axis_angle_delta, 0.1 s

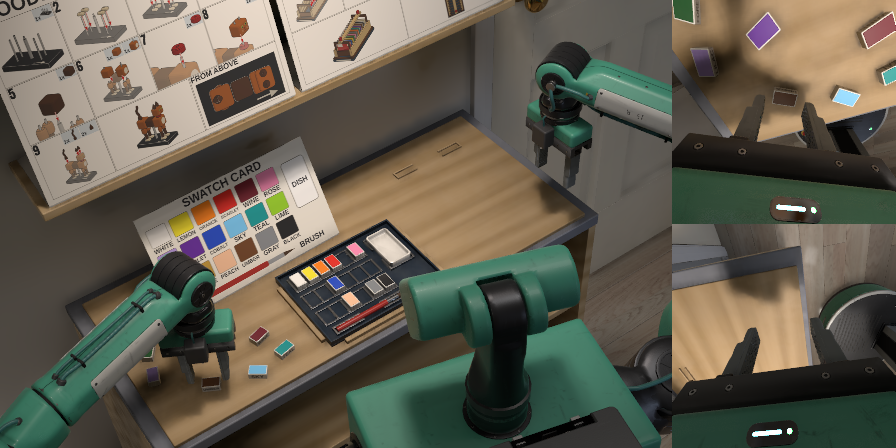R 587 -359 120, -1 0 -100, -97 -26 1, 60. L 446 304 48, -1 0 -100, -25 -97 0, 44. Base. Camera -605 333 1331, 70 -17 -70, -32 -95 -8

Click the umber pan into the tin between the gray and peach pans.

right position: 0.0 0.0 0.0
left position: 0.1 0.0 -0.4; rotation: -0.09 0.41 0.91 0.1
base: 0.0 0.0 0.0
